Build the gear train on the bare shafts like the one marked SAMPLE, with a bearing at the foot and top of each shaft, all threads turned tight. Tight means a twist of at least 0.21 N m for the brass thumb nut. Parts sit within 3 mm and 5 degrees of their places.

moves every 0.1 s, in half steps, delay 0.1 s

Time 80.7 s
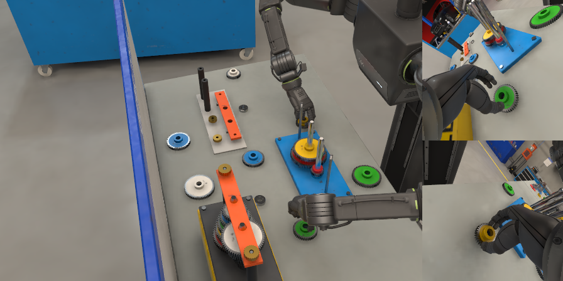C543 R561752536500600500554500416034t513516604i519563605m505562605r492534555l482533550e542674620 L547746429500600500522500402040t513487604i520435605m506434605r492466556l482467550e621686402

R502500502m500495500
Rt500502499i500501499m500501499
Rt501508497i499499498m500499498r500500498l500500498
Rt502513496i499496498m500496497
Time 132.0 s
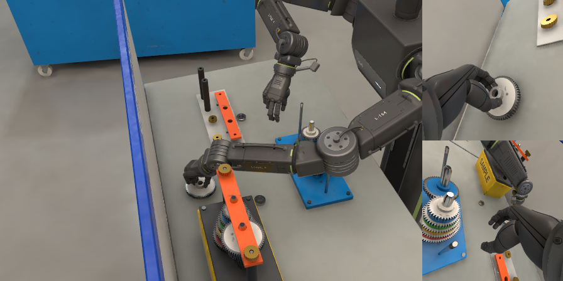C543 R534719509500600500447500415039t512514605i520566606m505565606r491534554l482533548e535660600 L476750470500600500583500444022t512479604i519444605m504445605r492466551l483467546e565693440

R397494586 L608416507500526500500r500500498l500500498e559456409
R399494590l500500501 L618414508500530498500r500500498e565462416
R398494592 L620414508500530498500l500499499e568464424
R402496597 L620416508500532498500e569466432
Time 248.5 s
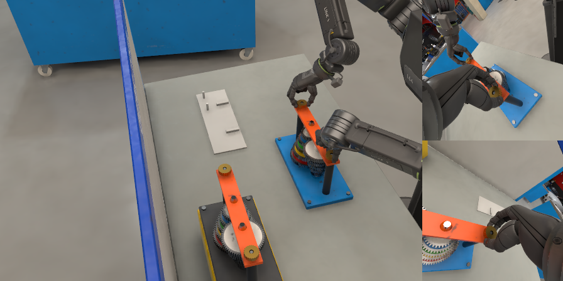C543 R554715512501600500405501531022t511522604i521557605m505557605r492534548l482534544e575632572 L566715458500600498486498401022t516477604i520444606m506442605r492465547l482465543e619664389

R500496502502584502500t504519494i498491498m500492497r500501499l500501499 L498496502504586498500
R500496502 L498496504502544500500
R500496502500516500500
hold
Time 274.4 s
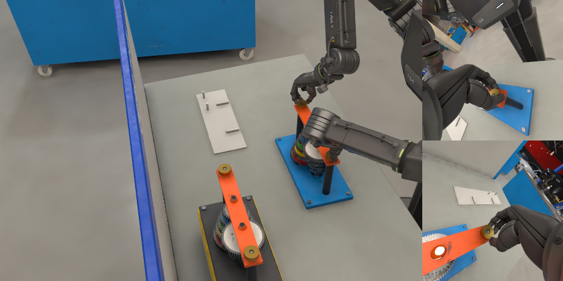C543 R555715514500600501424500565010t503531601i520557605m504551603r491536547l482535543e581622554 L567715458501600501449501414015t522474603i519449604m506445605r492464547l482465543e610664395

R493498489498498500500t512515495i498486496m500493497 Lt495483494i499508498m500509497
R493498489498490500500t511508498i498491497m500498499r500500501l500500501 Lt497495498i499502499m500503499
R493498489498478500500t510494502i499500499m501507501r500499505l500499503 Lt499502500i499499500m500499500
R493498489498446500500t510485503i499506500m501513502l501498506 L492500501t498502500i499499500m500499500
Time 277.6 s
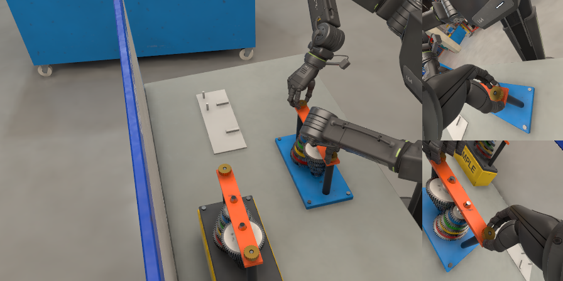C543 R554715512500600500415500447025t512519604i520557606m505558606r492534555l482533550e579647598 L566715458500600500449500414038t513486605i519435606m505435606r492466555l482467550e610663396

R502498500500584500500t506537483i497482493m499480491l501500498e474462421
R502498500500562502500t506529489i498487496m499485494
Rr500500498l501501498 L502500502
Rt512531487i497486495m500483492r500500498
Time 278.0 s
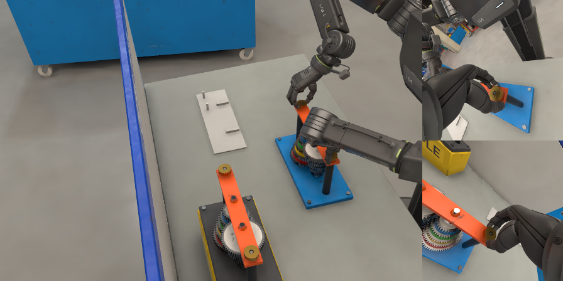C543 R554715512500600500401500485021t506522603i521555605m505556605r492534553l483533548e574642587 L566715458500600500449500414038t513486605i519435606m505435606r492466555l482467550e610663396

Rt514534484i497485494m500481491r500500498l500500498
Rr500500498l500500498
Rt514533485r500500498
R502498500500526498500t514532486i496486495m498482492r500501498l500500498e502472464
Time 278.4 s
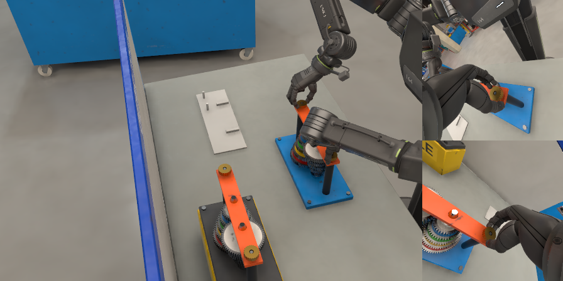C543 R554715512499600500401499488020t506523603i522555605m506556605r492534550l482533545e574641585 L566715458500600500449500414038t513486605i519435606m505435606r492466555l482467550e610663396

R502498500500568498500t515530487i496487495m498483492r500501498l500501498e509428404
R502498502500584500500t516528489i496488496m499484493e516416381
R502496498500564502500t516526490m500488495r500501499
Rm500490496
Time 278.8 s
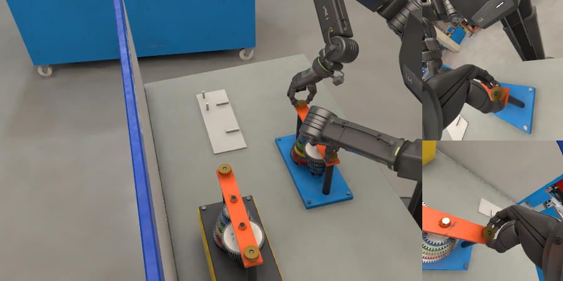C543 R554715513500600500402500520018t507524603i520556605m505553604r492535548l482534543e575633575 L566715459500600500449500414038t513486605i519435606m505435606r492466555l482467550e610663396

Rt516523491m500492497l500501500
R501498492500504500500t517521492m500493497r500501499
Rt517520493i498487496m500494498
Rt513515495i498491497m500496498 Lt499502500i500498500m500498500
Rt504505499i499497499m500499499 Lt499503500i500497500m500497500
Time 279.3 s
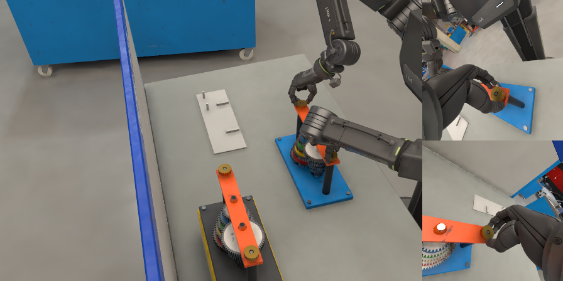C543 R554715514500600500404500529017t507524603i520556605m505551604r492536547l482535543e576630570 L566715459500600500449500414039t513486605i519435606m505435606r492466555l482467550e610663396

Rt499500500i500501500m500501500r500499501
Rt500499500m500501500 Lt500502500
Rt502499500i500502500m500502500 Lm500499500
Rt503498500i500502500m500502500
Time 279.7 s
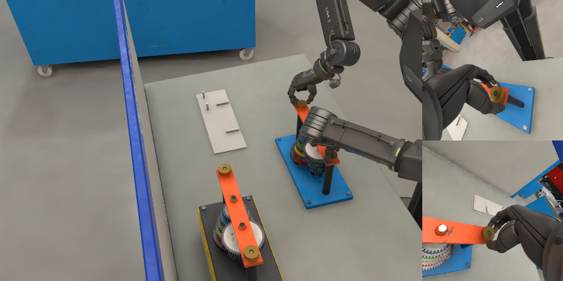C543 R554715513500600500404500529021t504522603i520558605m504554604r492535548l482535543e576630569 L566715458500600500449500414044t512489605i519433606m505432606r492466555l482467550e610663396

Rt504494500i500506500m501506500r500500501l500499501
Rt506488501i500511500m501513500r500500503l500498502
Rt506489501i500509500m501514500r500499503l501498505
Rt504494501i500504500m500508500r500498503l500500503
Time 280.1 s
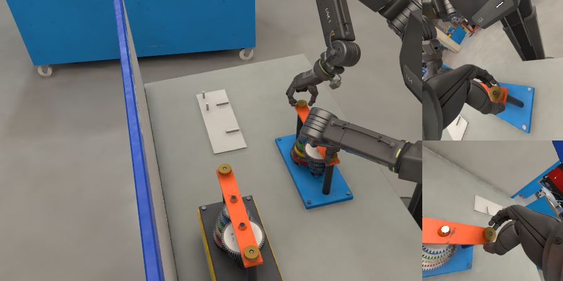C543 R554715512500600500404500529040t509513604i520567605m505564605r492535550l482534545e576630569 L566715458500600500449500414045t513489605i519433606m505432606r492466555l482467550e610663396

Rt502499500m500501500r500498503l500500502
Rl500500501
R502498500r500500502l500500501
R502496500r500501503l501499502e507492495 L502496500
R502492500e513482491 L502492500
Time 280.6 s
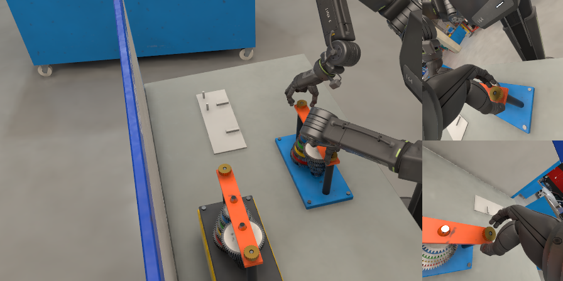C543 R554715512500600500404500529045t512510604i520568605m505568605r492533554l482533548e576630569 L566715458500600500449500414045t513489605i519433606m505432606r492466555l482467550e610663396

R502480502l500500501e523472490 L502480500e502482504
R504468504l500500501e526470503 L504468498e504468504
R506454521e531472529 L516452485e519464496
R510442543e538476560 L527442469e536464481
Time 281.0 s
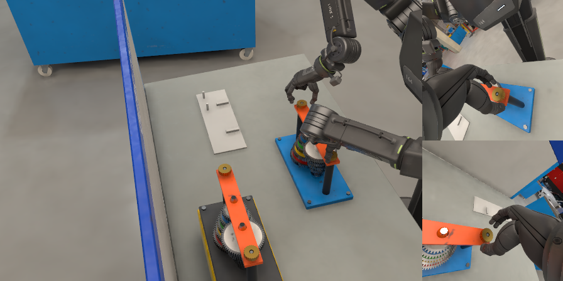C543 R554712512500600500404500529045t512510604i520568605m505568605r492534556l482533550e579626568 L566712458500600500449500414045t513489605i519433606m505432606r492466555l482467550e610661396

R515440574e549484593 L546440444e561452472
R519446594e557496614 L557446427e579434470
R519460588 L555460429e574434479
R515474570 L544472446e557446490
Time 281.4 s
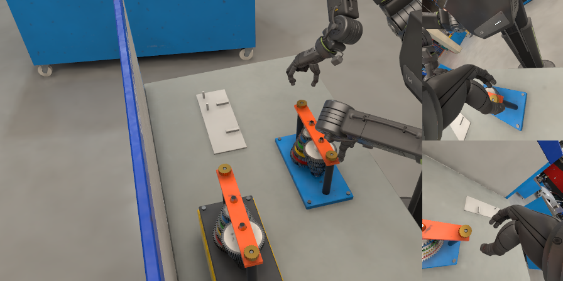C543 R556702524500600499404500529045t512510604i520568605m505568605r492534556l482533550e587622582 L573702448500600500449500414045t513489605i519433606m505432606r492466555l482467550e619653392

R510486541 L525484468e532466497
Le514482501
R501498506
L502498498
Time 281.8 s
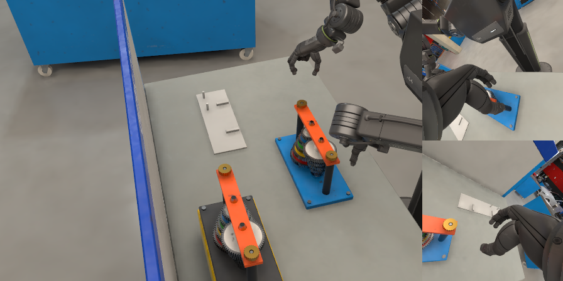C543 R557700531500600500404500529045t512510604i520568605m505568605r492534556l482533550e592624592 L577700443500600500449500414045t513489605i519433606m505432606r492466555l482467550e627646390

hold
hold
hold
hold
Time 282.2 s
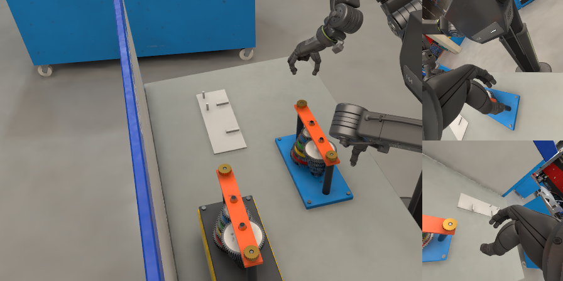C543 R557700531500600500404500529045t512510604i520568605m505568605r492534556l482533550e593624592 L577700443500600500449500414045t513489605i519433606m505432606r492466555l482467550e627646390

hold
hold
hold
hold
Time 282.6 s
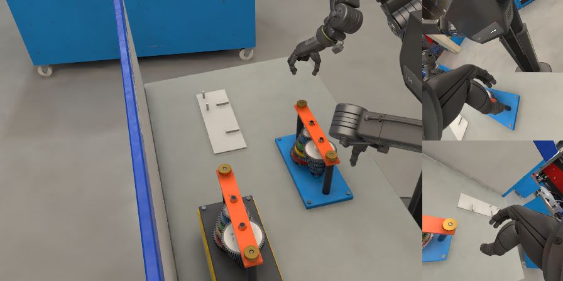C543 R557700531500600500404500529045t512510604i520568605m505568605r492534556l482533550e593624592 L577700443500600500449500414045t513489605i519433606m505432606r492466555l482467550e627646390

hold
hold
hold
hold
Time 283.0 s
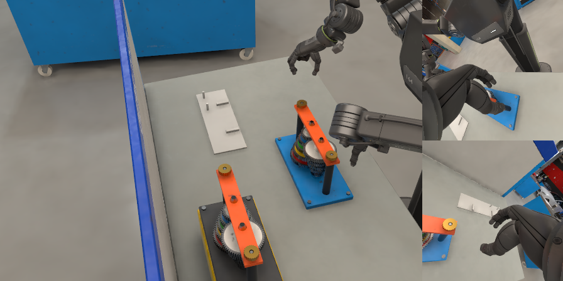C543 R557700531500600500404500529045t512510604i520568605m505568605r492534556l482533550e593624592 L577700443500600500449500414045t513489605i519433606m505432606r492466555l482467550e627646390

done
